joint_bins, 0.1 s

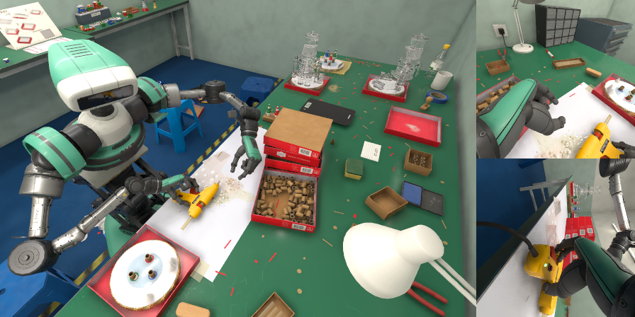R joints 61 51 -67 140 31 -47 -19, 444 15 30, 69 14 -71, -9 99 12, 57, tips 15 11 124, 24 89 126, 6 76 125, -10 43 56, -22 41 50. L joints 95 56 -68 95 110 -55 24, 602 110 161, -24 -62 -74, -93 37 -1, 16, tips 15 -25 124, 15 -68 126, 7 -43 74, -10 -40 66, -21 -39 60. Torso joints 118. Base. Camera 923 -392 809, -38 61 -70, 86 52 -2

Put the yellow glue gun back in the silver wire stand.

128 128 128 128 128 128 128 114 127 122 129 129 134 128 128 128 128 128 128 128 128 128 128 128 128 128 128 128 128 128 43 128 128 128 128 128 128 128 128 128 128 128 128 128 128 128 128 128 128 128
